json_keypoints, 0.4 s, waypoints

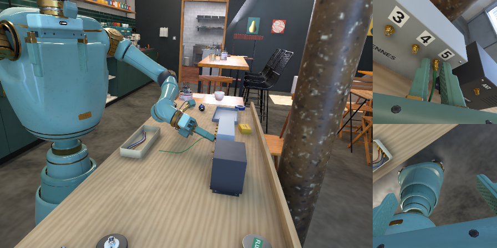R 385 -223 1161, 0 0 -100, 0 -100 0, 110. L 658 128 921, 94 11 -32, 27 -80 53, 16. Base. Camera 947 -591 1255, -45 82 -35, 87 50 5
{"right": {"points": [384.8, -223.2, 1281.4, 385.1, -158.4, 1161.4, 385.1, -288.4, 1161.5]}, "left": {"points": [545.2, 114.8, 959.5, 663.0, 113.7, 930.6, 653.2, 142.4, 911.8]}, "base": [0.0, 0.0, 0.000]}

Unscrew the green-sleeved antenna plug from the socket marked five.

{"right": {"points": [384.7, -223.5, 1281.2, 385.0, -158.6, 1161.2, 385.0, -288.6, 1161.2]}, "left": {"points": [560.0, 74.2, 963.2, 664.7, 111.1, 914.3, 653.5, 142.5, 927.1]}}
